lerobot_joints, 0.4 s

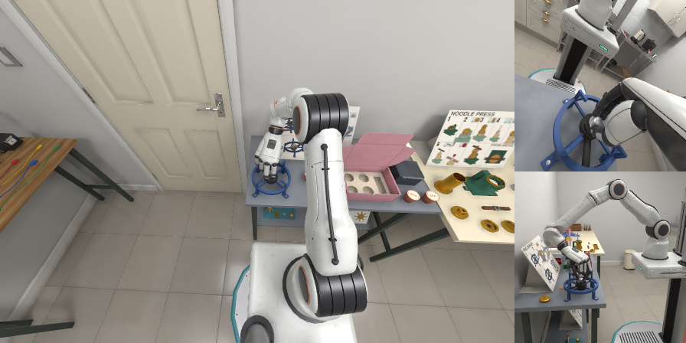R joints -8 46 82 -19 107 167, 538 111 99, -5 -1 -100, -95 30 4, 19, tips 21 46 176, 34 84 178, 9 88 178, -14 57 93, -30 56 84. Torso joints 573. Base. Camera 15 160 829, 58 3 -81, 5 -100 0
{"j1.pos": -8.4, "j2.pos": 46.5, "j3.pos": 81.9, "j4.pos": -18.9, "j5.pos": 107.4, "j6.pos": 166.6, "grip.pos": 14, "thumb_x.pos": 21.2, "thumb_y.pos": 45.7, "thumb_z.pos": 176.3, "index_x.pos": 33.7, "index_y.pos": 84.5, "index_z.pos": 177.9, "middle_x.pos": 9.0, "middle_y.pos": 88.4, "middle_z.pos": 178.3, "ring_x.pos": -14.2, "ring_y.pos": 57.4, "ring_z.pos": 93.4, "little_x.pos": -30.3, "little_y.pos": 55.8, "little_z.pos": 84.5, "t1.pos": 572.8, "forward.pos": 0.0, "left.pos": 0.0, "turn_left.pos": 0.0}

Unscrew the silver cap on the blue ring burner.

{"j1.pos": -8.2, "j2.pos": 46.4, "j3.pos": 81.9, "j4.pos": -18.7, "j5.pos": 107.4, "j6.pos": 165.7, "grip.pos": 1, "thumb_x.pos": 22.6, "thumb_y.pos": 61.4, "thumb_z.pos": 171.9, "index_x.pos": 32.3, "index_y.pos": 77.6, "index_z.pos": 175.1, "middle_x.pos": 8.1, "middle_y.pos": 77.3, "middle_z.pos": 173.7, "ring_x.pos": -14.1, "ring_y.pos": 57.3, "ring_z.pos": 86.3, "little_x.pos": -29.1, "little_y.pos": 57.1, "little_z.pos": 78.2, "t1.pos": 572.8, "forward.pos": 0.1, "left.pos": -0.1, "turn_left.pos": 0.0}
